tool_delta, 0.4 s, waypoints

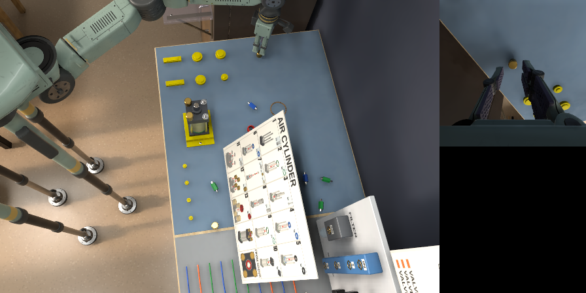R 170 1048 737, 0 100 0, -38 0 -93, 36. Base. Camera 1938, 2 95 33, 100 -2 0

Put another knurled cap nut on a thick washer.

R500501539500500500476 B500500500
